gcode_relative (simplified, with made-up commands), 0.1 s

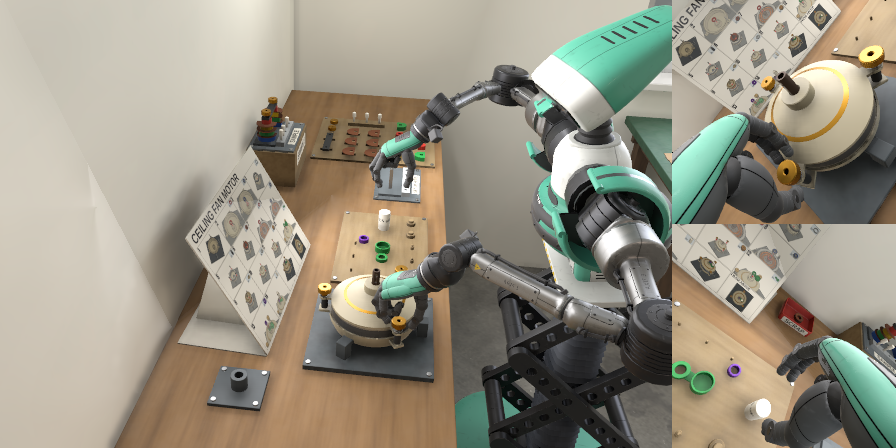R 442 -209 150, 0 1 -100, 100 1 0, 51, tips 15 14 124, 23 80 125, 6 80 125, -10 40 66, -22 39 60. L 410 274 107, -1 1 -100, -91 41 1, 34, tips 15 -22 124, 23 -71 125, 6 -71 126, -10 -41 65, -21 -39 59. Base. Camera 455 1283 926, 7 -85 -52, -99 -10 3

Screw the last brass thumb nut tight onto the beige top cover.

T1 G91 G1 X0.0 Y0.0 Z0.0 A0.0 B0.0 C0.0 S51.2
T2 G91 G1 X0.0 Y0.0 Z0.0 A0.0 B0.1 C10.5 S34.1
